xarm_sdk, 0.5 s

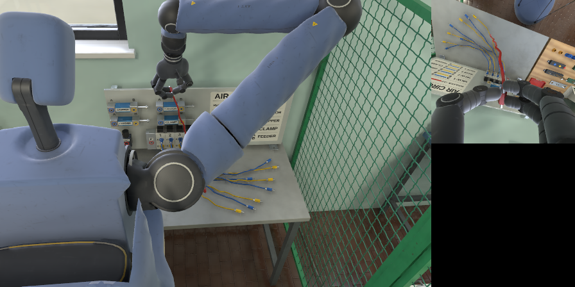R 602 -233 598, 27 6 -96, -25 97 -1, 3, tips 0 -15 159, 15 8 161, -15 13 161. Base. Camera -428 -253 1289, 73 -11 -68, -11 -99 5
arm.set_servo_cartesian([602.1, -233.2, 597.8, -179.3, 16.3, -165.2])
arm.set_gripper_position(14)
arm.move_thumb(0.0, -14.6, 159.2)
arm.move_index(15.2, 7.9, 160.9)
arm.move_middle(-15.2, 12.9, 161.0)
base.move(0.0, 0.0, 0.0)

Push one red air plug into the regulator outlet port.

arm.set_servo_cartesian([567.0, -135.1, 596.2, -179.9, 16.5, -160.4])
arm.set_gripper_position(0)
arm.move_thumb(0.0, 4.2, 146.6)
arm.move_index(15.2, -8.0, 150.8)
arm.move_middle(-15.2, -4.1, 150.8)
